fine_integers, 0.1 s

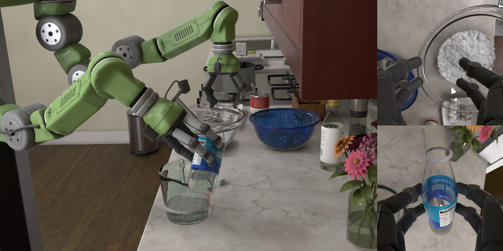R 714 -253 188, 72 18 -67, 56 -72 41, 41, tips 18 -29 146, 18 28 146, -18 29 146, -18 -30 146. L 610 238 160, 0 1 -100, -100 -4 0, 55, tips 18 36 147, 18 -35 146, -18 -35 147, -18 35 146. Camera 1004 -1133 542, -34 89 -30, 94 34 -5
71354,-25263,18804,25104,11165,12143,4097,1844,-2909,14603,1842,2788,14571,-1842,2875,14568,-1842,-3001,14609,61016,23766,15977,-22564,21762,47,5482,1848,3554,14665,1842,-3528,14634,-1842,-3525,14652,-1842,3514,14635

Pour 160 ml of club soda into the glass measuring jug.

74665,-21215,19257,25414,10583,13109,2623,1840,-1462,14209,1842,910,13984,-1842,802,13973,-1842,-833,14000,60918,23804,16010,-22569,21762,55,5535,1848,3580,14669,1842,-3564,14639,-1842,-3586,14629,-1842,3525,14628
